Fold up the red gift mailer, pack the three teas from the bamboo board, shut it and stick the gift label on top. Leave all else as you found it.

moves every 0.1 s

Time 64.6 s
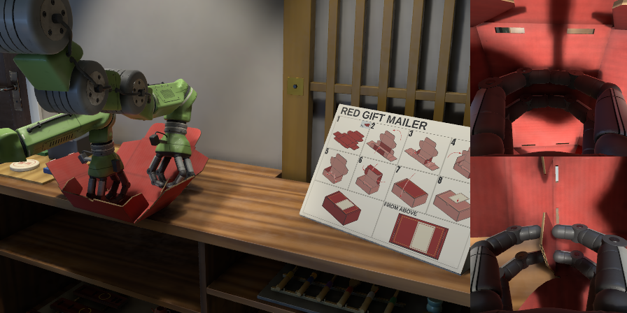C518 R455633589488592462415511552010t518486631i518511630m482513630r482488630e439557542 L415644594504600503553495585000t518506628i518496627m482495628r482505628e353587543

Rt500504500i500495500m500500501r500505500 Lt500503502i500499502m500501501r500499501
Rt500499500i500495500r500505500 Lt500497499i500506498m500508497r500493497
Ri500496500m500500499r500505500 Lt500489494i500517490m500518489r500482488
Rt500504497i500494496m500491495r500505496 Lt500482488i500525480m500527479r500473478
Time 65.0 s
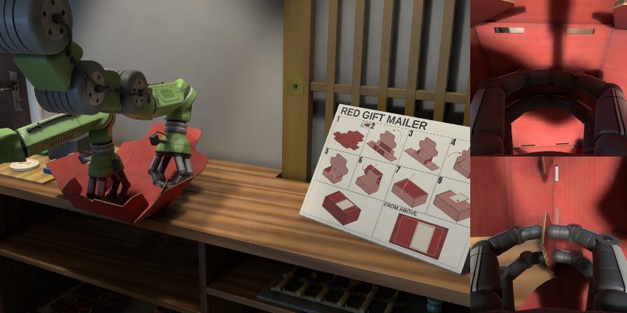C518 R455633589489592462415511552003t518486631i518506631m482513631r482494631e439557542 L415645594504600503553495585000t518507627i518496627m482494628r482505628e353587543

Rt500510494i500489492m500485491r500510492 Li500526480
Rt500513492i500485488m500480487r500514488 Lm500528479
Rt500511493m500481488r500514490 Lt501483489r500472479
Rt500510494 Lr500472478
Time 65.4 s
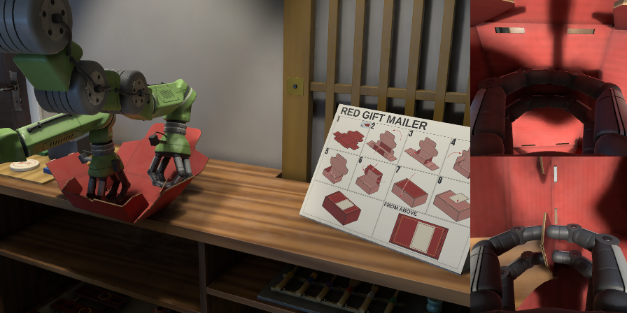C518 R455633589488592462415510552000t518490629i518506630m482511630r482495629e439557542 L415644594504600503553495585000t518506628i518496628m482495628r482505628e353587543

R502500500 Lt501482488i500527479
R501500501 Lt500483488
Lt500482488m500529478r500472477
Lt500485489i500525481m500526480r500474480
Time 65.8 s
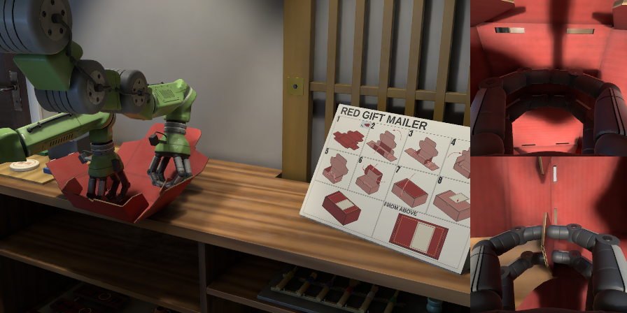C518 R455633589488592462415510552000t518490630i518506630m482511630r482495629e439557542 L415644594504600503553495585000t519506628i518496628m482494628r482505629e353587543

R501500501 Lt500489492i500520486m500521485r500479485
R500500501 Lt500493495i500514491m500516490r500485490
Lt500497498i500508496m500510495r500490495
R500500501 Lt500502501i500502500m500504499r500497499
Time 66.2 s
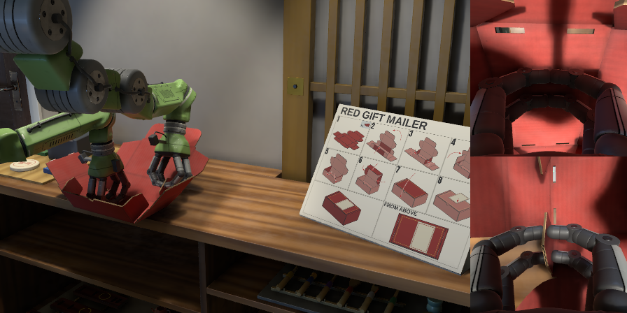C518 R455633589488592462415510552000t518490629i518506630m482510630r482494629e439557542 L415644594504600503553495585000t519506628i518496628m482495628r482505629e353587543

R499500501502500499500 Lt500503502i500499502m500501501r500499501
R498500498507499495500 Lt500497499i500506498m500508497r500493497
R496501494512498492500 Lt500489494i500516490m500518489r500482488
R495501491515498490500 Lt500482488i500525480m500527479r500473478
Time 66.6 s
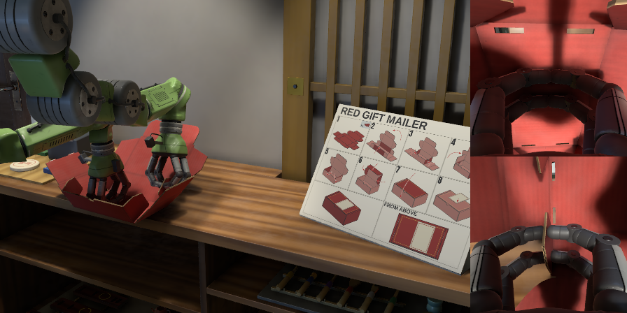C518 R454633589494596471415510552000t518491629i518506629m482509630r482494630e435564534 L415645594505600503553495585000t519507627i518496627m482495628r482506628e353587543

R494502491516498489500 Li500525480
R494503491516497489500 Li500526480m500528479r500472479
R494504491516497489500 Lt500483489
R494505492516498489500 Lr500472478
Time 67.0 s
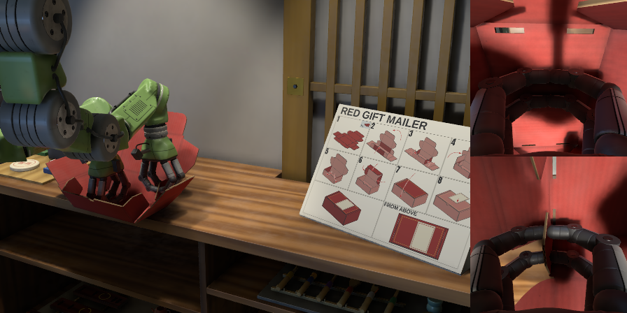C518 R452633586509599496415510552000t518491629i518506629m482508630r482493630e427577514 L415644594504600503553495585000t519506628i518496628m482495628r482505629e353587544

R493506492516498490500
R493508492516497490500t500508495m500486490 Lt499482488i500527479
R494509492516497489500 Lm500529478r500471477
R494510492516498489500 Lt500486490i500523483m500525482r500476481
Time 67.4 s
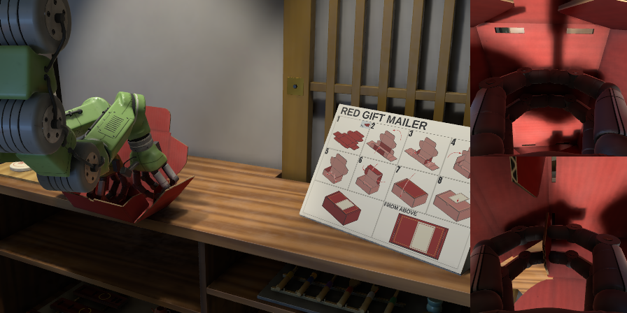C518 R450635583524595521415510552000t518491629i518506629m482507629r482492630e421585496 L415644594504600503553495585000t518506628i518496628m482495629r482505629e353587544

R494510493516498490500 Lt500490493i500518488m500520487r500481487
R495508495510498493500i500483488m500488492 Lt500494496i500512492m500514491r500486491
Lt500498499i500506497m500508496r500492496
Lt500502501i500500501m500502500r500498500
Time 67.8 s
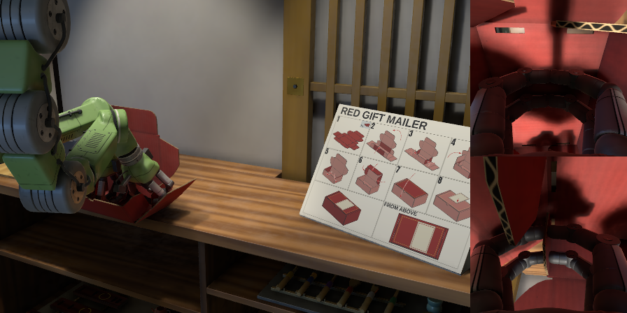C518 R449636582532588536415510552000t518491629i518506630m482506629r482492630e418589484 L415644594504600504553495585000t518507628i518496628m482495628r482505629e353587543

Lt500503502i500499502m500501501r500499501
L497510497t500498500i500504499m500506498r500494498
L496496495501497498500t500502501i500499501m500501500r500499500
L494479493503493495500t500511503i500487503m500489502r500510502
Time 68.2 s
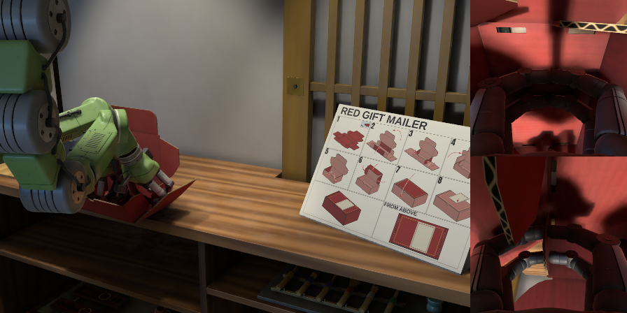C518 R449636582532588536415510552000t518491629i518506629m482506629r482492629e418589484 L414644594505600504551494586000t518509629i518496628m482494629r482506629e352588542

R498504499499499499500 L494467495504489494500t500517503i500479503m500481502r500519502
L493466496503486495500t500515503i500480502m500481502r500518501
L492473497501481497500i500488501m500488501
L492479499500476499500t500503500
